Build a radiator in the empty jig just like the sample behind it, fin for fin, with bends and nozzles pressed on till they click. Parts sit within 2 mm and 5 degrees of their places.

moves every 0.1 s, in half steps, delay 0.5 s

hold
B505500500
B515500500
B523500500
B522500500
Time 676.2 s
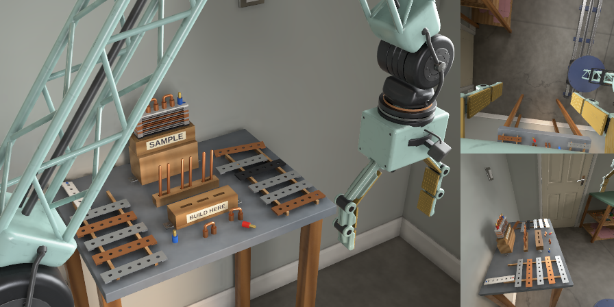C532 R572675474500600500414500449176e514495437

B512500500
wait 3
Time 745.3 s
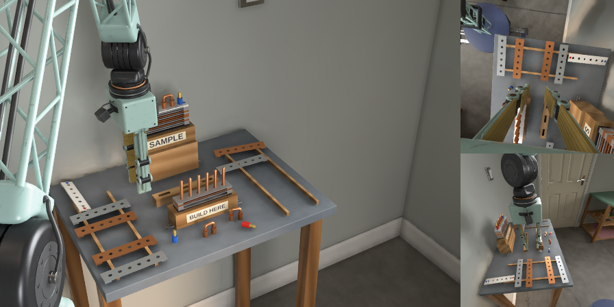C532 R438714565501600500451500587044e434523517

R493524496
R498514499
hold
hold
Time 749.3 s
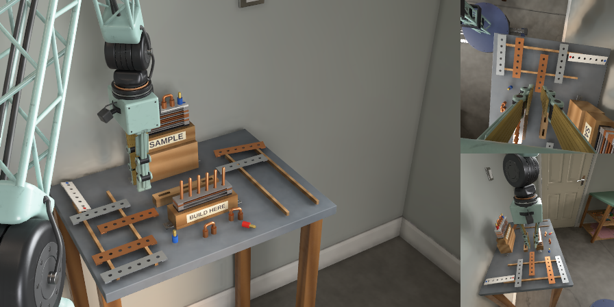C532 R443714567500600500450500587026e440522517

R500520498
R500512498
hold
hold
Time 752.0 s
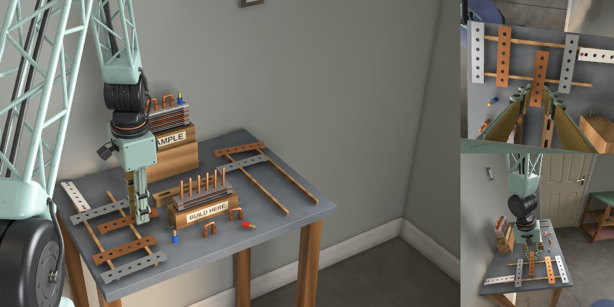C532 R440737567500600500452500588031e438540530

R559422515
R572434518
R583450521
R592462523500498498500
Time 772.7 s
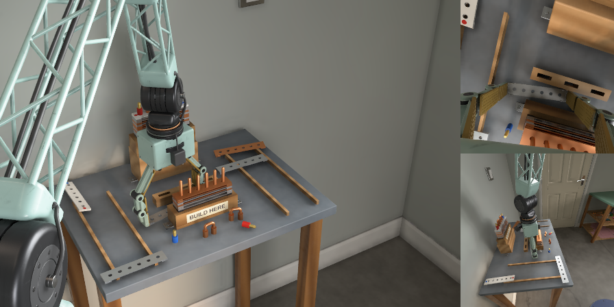C532 R460744577500600500577500564155e453550534

R541414535
R555426542
R569436545498498500500
R579448545500490500500
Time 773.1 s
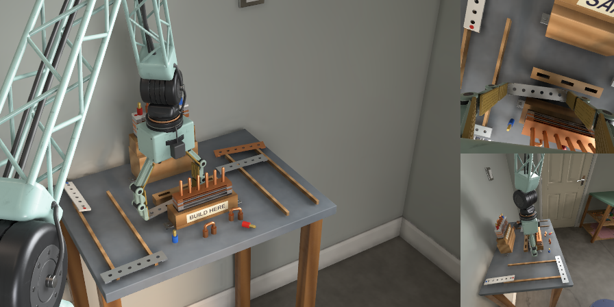C532 R461734578501600501577499564155e453540528

R588460540500478500500
R595470535502466500500
R600480529501458498500
R604490520503452497500
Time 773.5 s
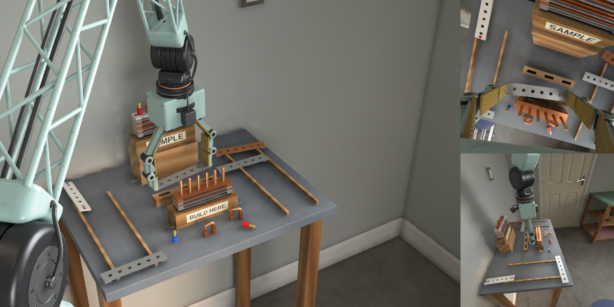C532 R470716585500600500577500564155e458533522

R604498512503448497500
R605506499503446497500
R605512491501446498500
R601522482501446498500
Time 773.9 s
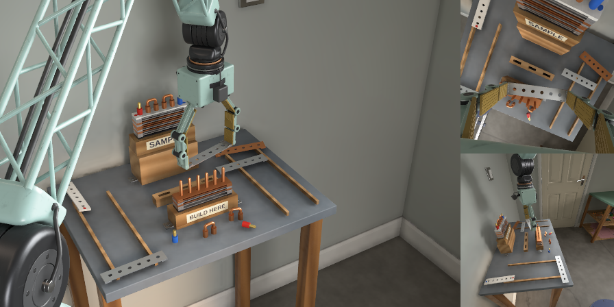C532 R489708594499600499562501578155e470534520

R597532475501446498500
R591540468501446498500
R584548463501446498500
R573562462501448496500
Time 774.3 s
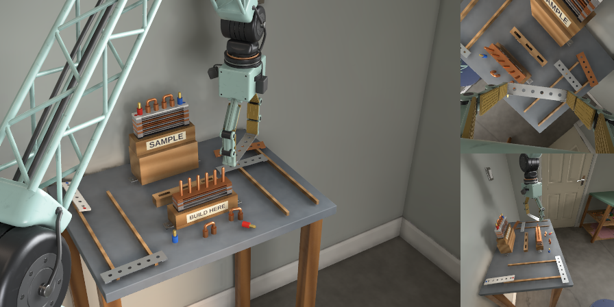C532 R512707595499600500526501596155e483539519

R561572463501450496500
R544582469501454496500
R532584478501460498500
R516568488501472498500
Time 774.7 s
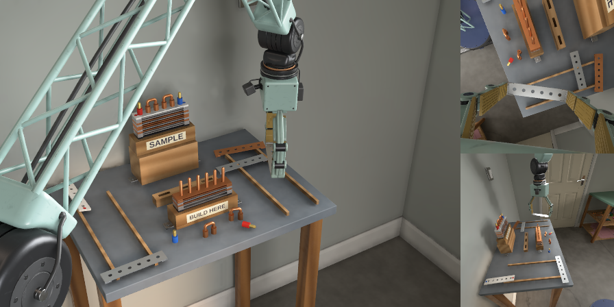C532 R532715589498600500484500599155e497546517

R505548495501482498500
R500526498
R500514498
hold
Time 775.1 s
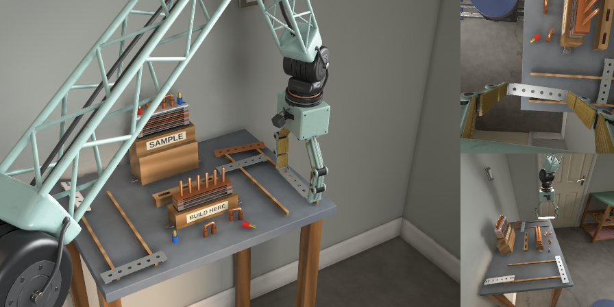C532 R544731582499600500449500586155e507557518

hold
hold
R499510502
R499520502
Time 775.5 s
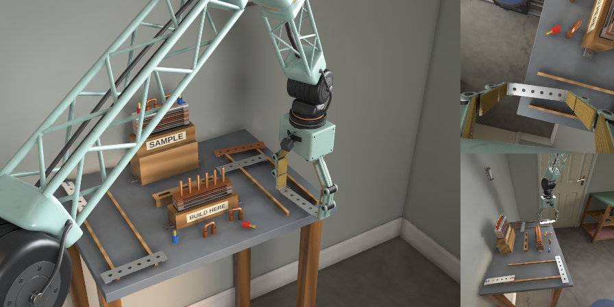C532 R546740581500600500439500579155e508562520

R500520500
R500510500500500500510
R500504500
hold
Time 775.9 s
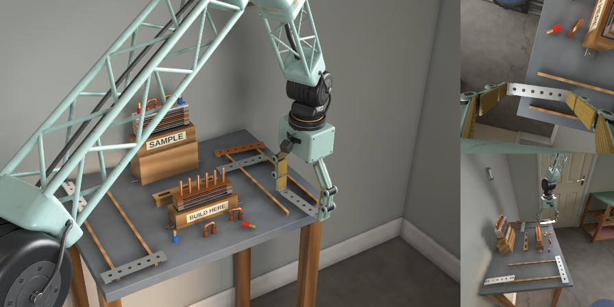C532 R546740581500600500440500580155e508563520

hold
R500496500
R500484500
R500468498
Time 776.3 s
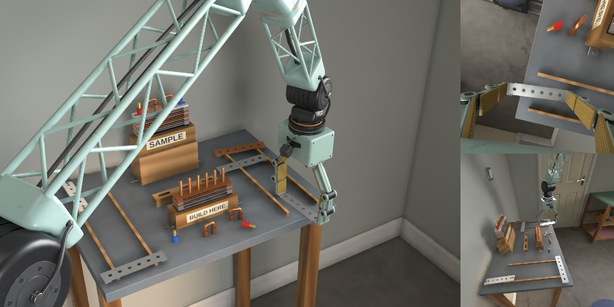C532 R546744581500600500440500580155e509565521

R501456496500506510500
R504456493503516522460
R511464479505526536460
R516474463505532548460
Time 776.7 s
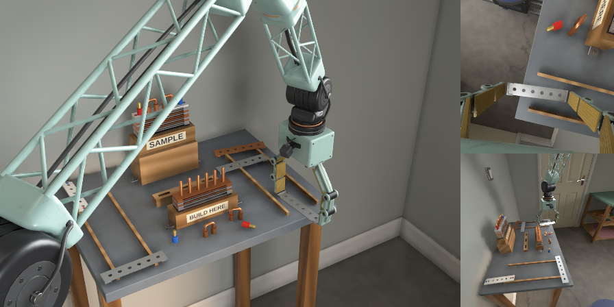C532 R546744581500600500440500580165e509564520

R523486459509536555460
R525496459510536557460
R526504461510536559460
R526508463510538559460
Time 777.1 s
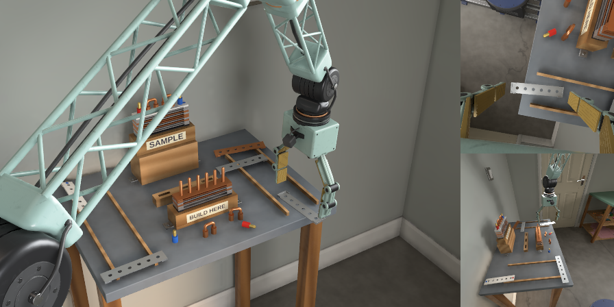C532 R546735580491600502447494584165e514560514

R528512462512538557460
R526512465512538557460
R526516465512538557473
R528518464512538557500
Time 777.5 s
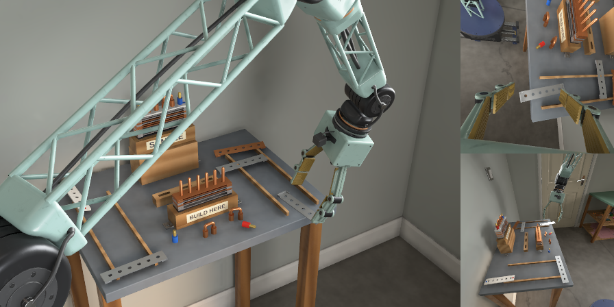C532 R550732571458590513476476594111e536569502

R529518466512538557500
R529522468511538555500
R530528470511538555500
R528532473511540555500
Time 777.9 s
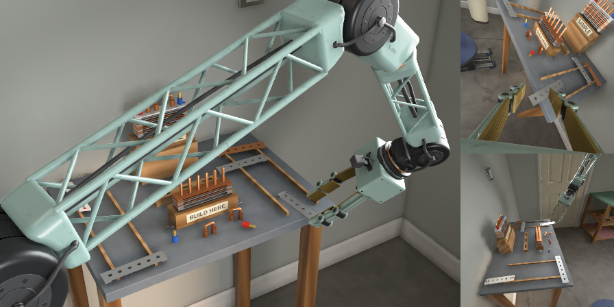C532 R556734563433567532514468594053e556588488

R525542484511540555500
R517546494512538551500
R505540505509530539500
R493526512507522527500
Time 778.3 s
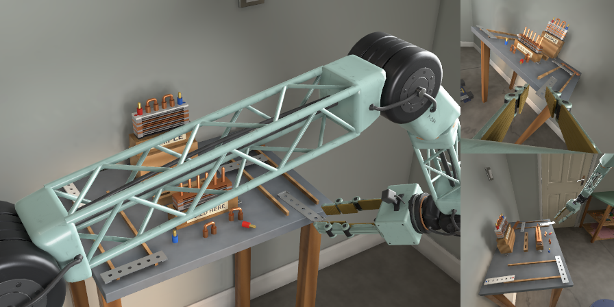C532 R562738557425537555549476584048e570612474

R482512521503512514500
R481506525
R486500520
R492502510
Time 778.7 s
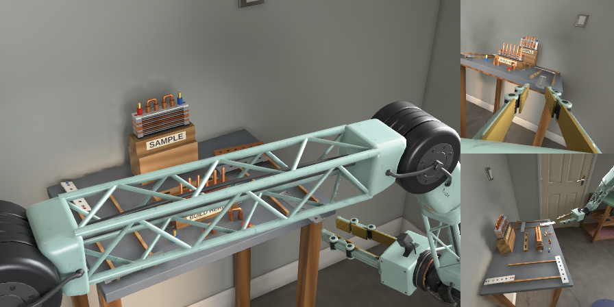C532 R566746554434508575574495567048e575636466

hold
hold
hold
R491500513
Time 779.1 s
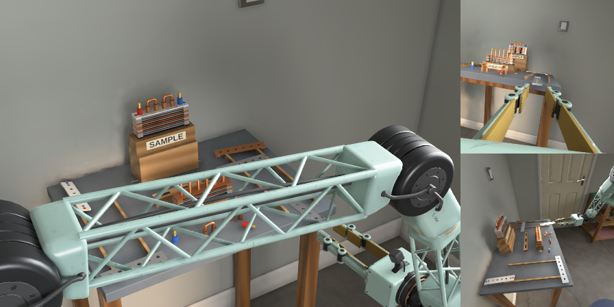C532 R563748558439500579579500561048e573640469

R481500523
R476500528
R477500526
R484500520500502502500
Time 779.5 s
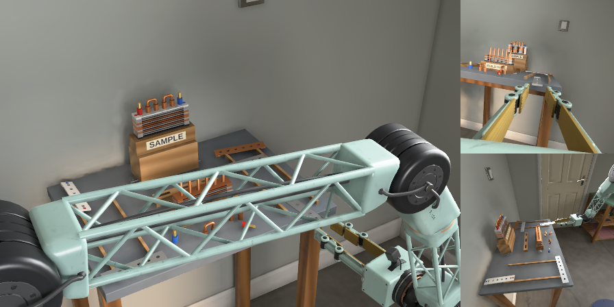C532 R563749559439500579579500561048e573640470

R489500513500502502474
hold
hold
hold
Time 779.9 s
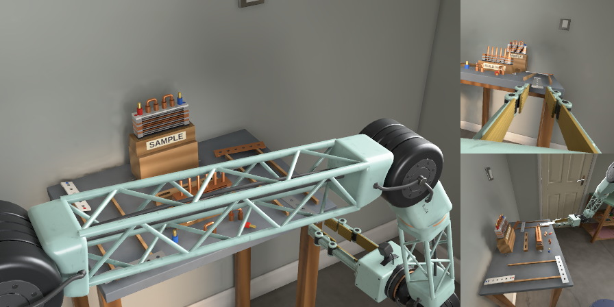C532 R558749564439500579579500561048e570639474

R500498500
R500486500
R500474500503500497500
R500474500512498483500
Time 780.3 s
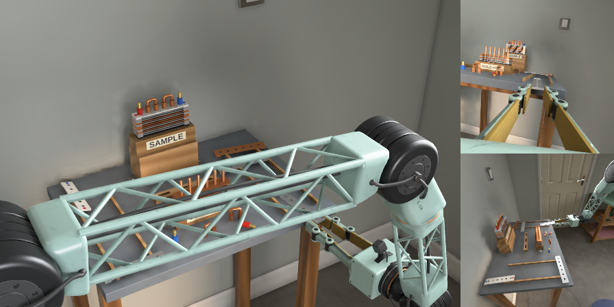C532 R557749566440500580580500560031e569640476

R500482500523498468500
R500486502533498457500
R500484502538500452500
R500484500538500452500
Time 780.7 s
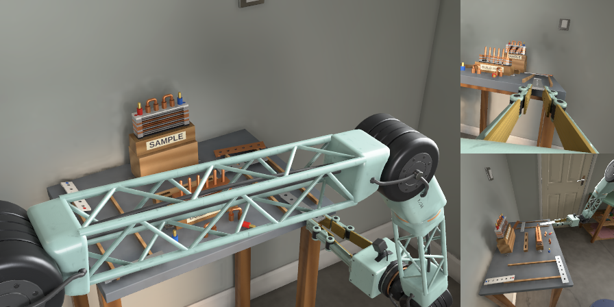C532 R557746566440500580580499560032e570637476

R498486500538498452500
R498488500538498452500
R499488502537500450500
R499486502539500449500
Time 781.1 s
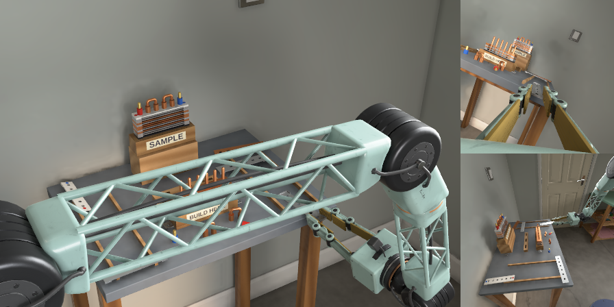C532 R557742566440500580574462556031e570633476

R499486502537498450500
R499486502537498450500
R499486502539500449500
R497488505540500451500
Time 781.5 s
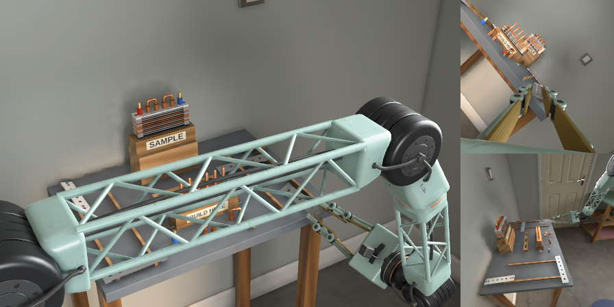C532 R556739567439500580552424539030e570630476

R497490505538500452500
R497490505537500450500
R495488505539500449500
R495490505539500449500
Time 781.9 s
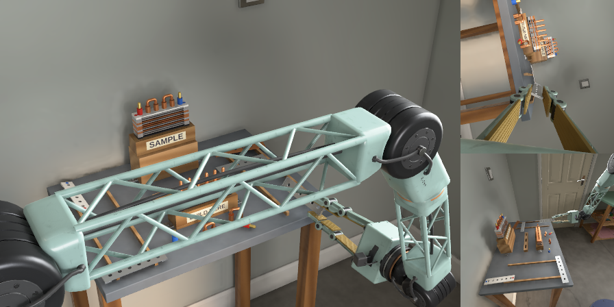C532 R556736567439500579517402513030e569627477

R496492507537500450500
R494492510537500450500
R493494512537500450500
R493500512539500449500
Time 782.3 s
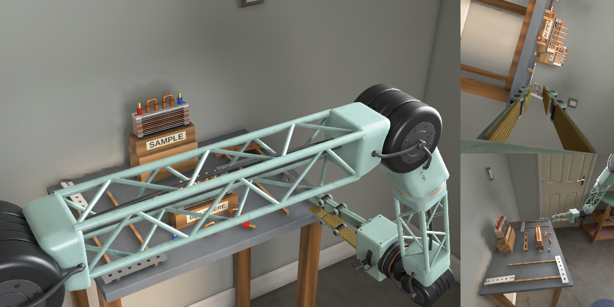C532 R555734568439500579479404484030e569624478

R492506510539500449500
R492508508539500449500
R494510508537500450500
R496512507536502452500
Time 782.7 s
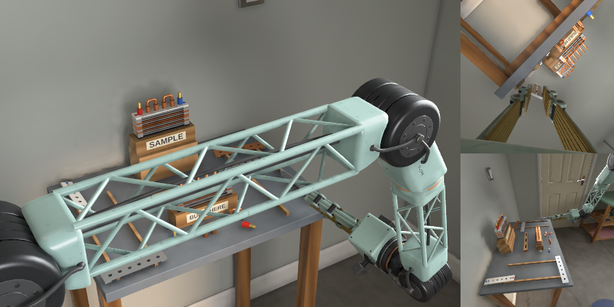C532 R554732570439500580446427459030e568623479

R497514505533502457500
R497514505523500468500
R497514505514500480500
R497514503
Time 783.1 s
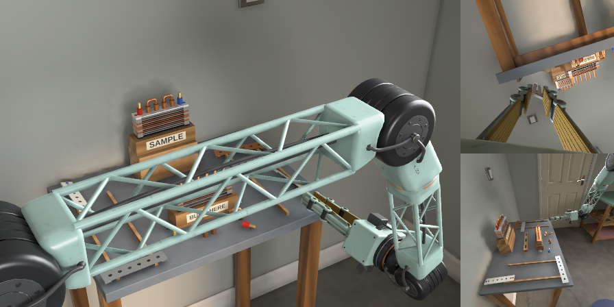C532 R552734572439500579425468442030e567624481

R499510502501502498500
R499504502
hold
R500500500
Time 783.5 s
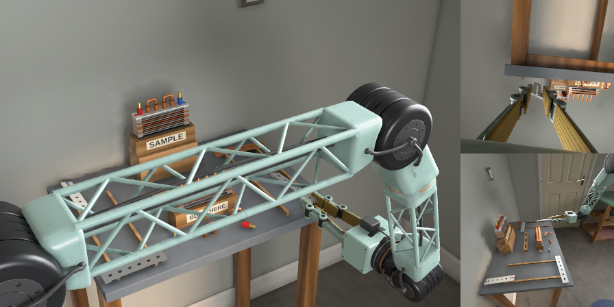C532 R552737573439500579421498439030e566627482

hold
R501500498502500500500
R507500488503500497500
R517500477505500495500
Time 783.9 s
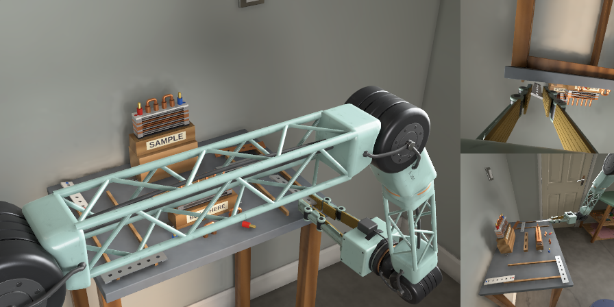C532 R551738574440500580420500440030e566628482

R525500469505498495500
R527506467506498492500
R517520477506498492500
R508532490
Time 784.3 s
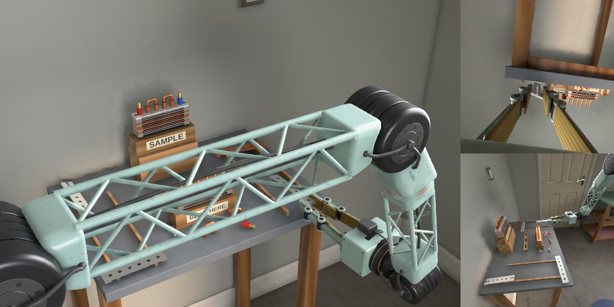C532 R552738573440500580420501440030e566628481

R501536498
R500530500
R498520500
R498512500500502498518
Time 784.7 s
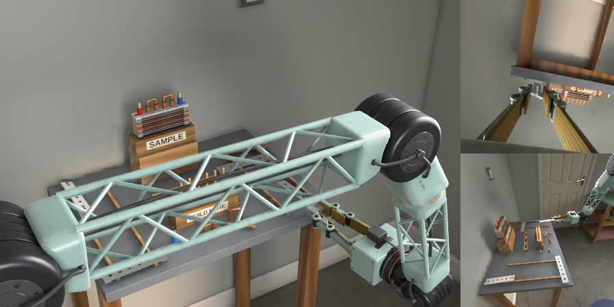C532 R557740567439500579421508439030e570631476

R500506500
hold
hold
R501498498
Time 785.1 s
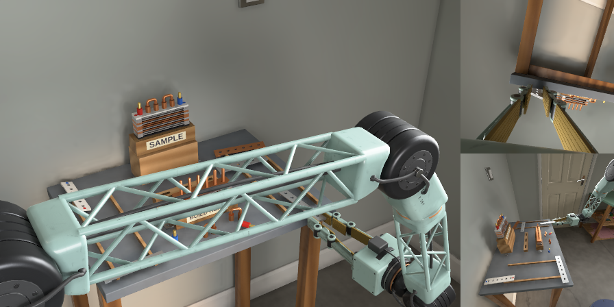C532 R557747566439499579421509439030e569638476

R511500485
R520500473
R526498465
R525494467496500499500
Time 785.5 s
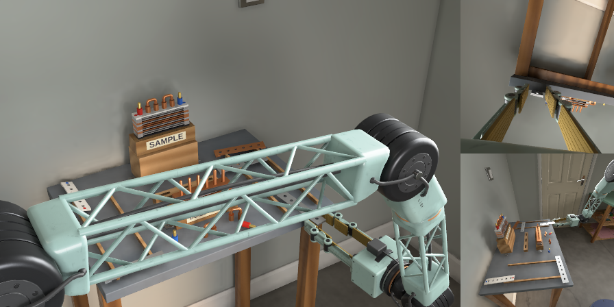C532 R557747566439500579421509439049e569638476

R509482486486500491500
R489470505477500483500
R476464518470500478500
R477468522465500475500
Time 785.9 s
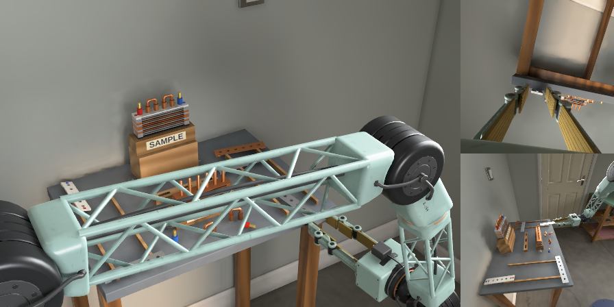C532 R561747561439500579421509439049e572638472

R475470525463498474500
R474470527463496474492
R472472529458496473500
R471472532456498472500
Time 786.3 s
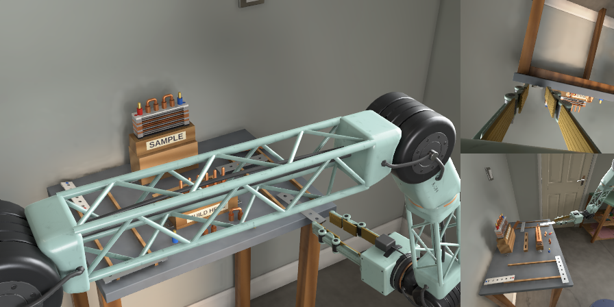C532 R560742561442516580420508440049e572618472

R469472534454500470500
R468472539450500465500
R469470540448498463500
R472474538453500468500
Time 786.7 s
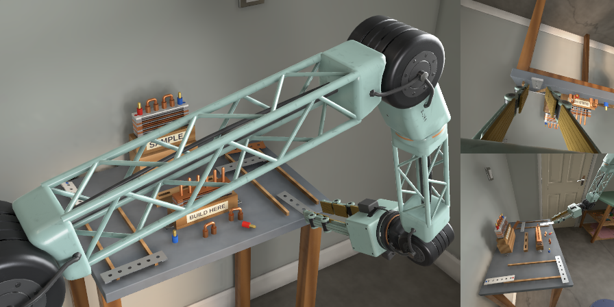C532 R555736566448546572421507439041e561588480

R479484534460500473500
R481488531465500475500
R481490533468500477500
R481498531470502478500
